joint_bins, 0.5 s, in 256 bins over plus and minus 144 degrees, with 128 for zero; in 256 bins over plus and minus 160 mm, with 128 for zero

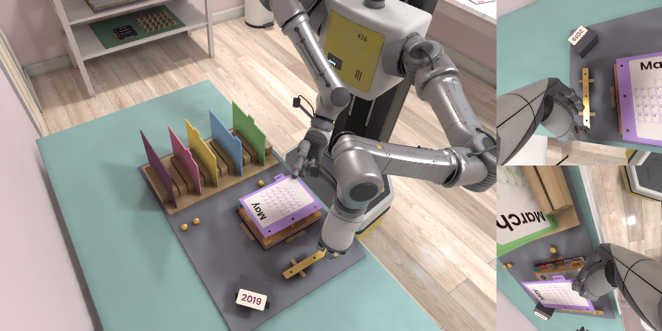R joints 126 9 -107 96 -115 50 105, 566 211 71, 90 43 -13, -9 -11 -99, 0, tips 18 45 133, 18 57 135, 7 48 68, -11 47 60. L joints 65 69 -46 92 86 -103 61, 634 402 94, -51 -23 -83, -75 -36 56, 32, tips 15 -27 134, 25 -75 135, 7 -75 135, -11 -44 71. Torso joints 521. Base. Camera 1092 633 853, -43 -51 -75, -77 64 1

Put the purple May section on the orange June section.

127 128 128 127 128 129 126 0 127 127 129 128 128 128 128 128 128 128 128 128 128 128 128 128 128 128 128 80 128 128 128 128 128 128 128 128 128 128 128 128 128 128 128 128
